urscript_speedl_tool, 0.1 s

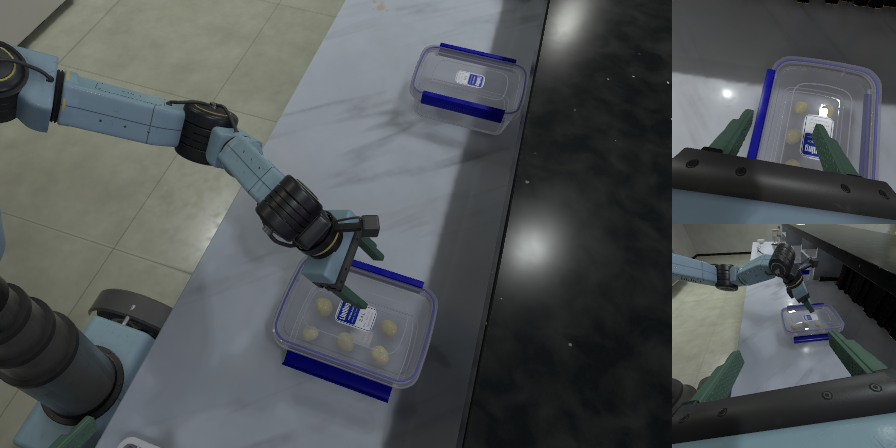R -205 587 105, 42 39 82, 91 -20 -37, 110. L 65 754 396, 56 82 -8, -34 14 -93, 76. Camera 879, 2 83 55, 100 -2 0

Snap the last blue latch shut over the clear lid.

speedl(in_tool([0.000, 0.000, -0.001, 0.00, 0.00, 0.00]), a=5) # right
rq_move(0) # right
speedl(in_tool([0.042, 0.166, -0.051, 0.59, 0.07, 0.42]), a=5) # left
rq_move(20) # left
